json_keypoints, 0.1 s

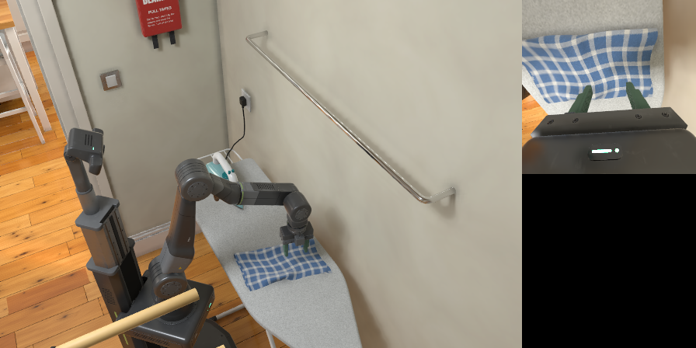R 464 231 958, -1 -1 -100, 84 54 -1, 63. Camera 732 -902 2372, -24 70 -67, 95 31 -3
{"arm": {"points": [464.9, 231.5, 1078.3, 429.0, 208.5, 958.7, 498.9, 252.9, 957.9]}}

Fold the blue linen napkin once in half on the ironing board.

{"arm": {"points": [510.2, 262.8, 1072.5, 477.9, 242.0, 952.9, 541.0, 282.1, 952.2]}}
